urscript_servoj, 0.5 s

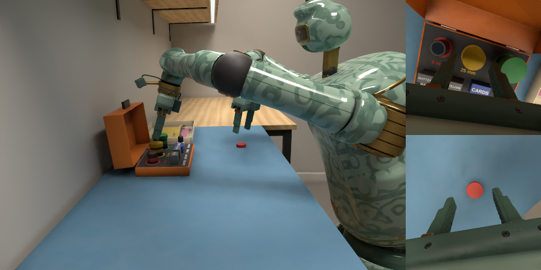R joints 149 45 -99 138 -108 110 -89, 438 -180 850, 17 -12 -98, -59 -81 -1, 60. L joints 137 3 -100 65 -116 103 -143, 694 1 877, 31 5 -95, 14 -99 0, 53. Torso joints 71. Base. Camera 467 864 1087, 10 -96 -24, -99 -10 -3
servoj([2.6042, 0.7848, -1.7233, 2.4136, -1.8819, 1.9152, -1.5511]) # right
rq_move(116) # right
servoj([2.3891, 0.0482, -1.7397, 1.1292, -2.0250, 1.7991, -2.5023]) # left
rq_move(132) # left
set_torso([0.071])
set_base([0.000, 0.000, 0.0000])

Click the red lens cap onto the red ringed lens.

servoj([2.4824, 0.2900, -1.7214, 1.4957, -2.0131, 1.8374, -2.4189]) # left
set_base([0.000, 0.000, 0.0001])
